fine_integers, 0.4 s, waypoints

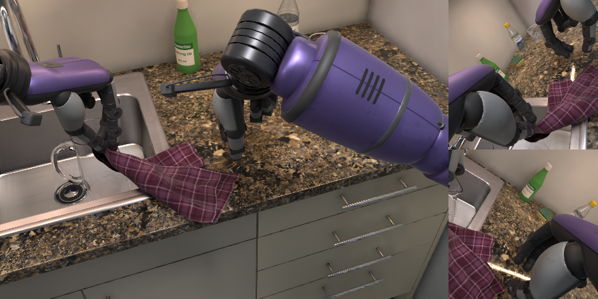R 808 56 91, -1 0 -100, 99 -13 -1, 34, tips 27 53 217, 41 114 219, 11 112 219, -17 70 114, -37 68 103. L 870 325 109, 10 -10 -99, -70 70 -14, 0, tips 26 -69 218, 42 -90 219, 11 -90 219, -18 -75 98, -39 -73 89. Camera 113 202 713, 73 -13 -67, -21 -98 -4
80818,5643,9081,-23581,-20691,133,3417,2650,5253,21691,4135,11370,21882,1129,11210,21853,-1727,7006,11393,-3714,6845,10292,87006,32539,10870,-11811,28479,-1971,0,2587,-6912,21843,4233,-8985,21942,1147,-9031,21943,-1774,-7519,9816,-3870,-7314,8882

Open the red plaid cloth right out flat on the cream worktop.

78556,12039,7068,-24834,-19067,191,3353,2619,5025,21766,4167,11288,21916,1074,11303,21910,-1713,7040,11529,-3708,6901,10350,87017,32544,10814,-11812,28488,-1973,0,2783,-9022,21155,3939,-8020,21572,1037,-8051,21460,-1813,-7561,9789,-3770,-7276,8901
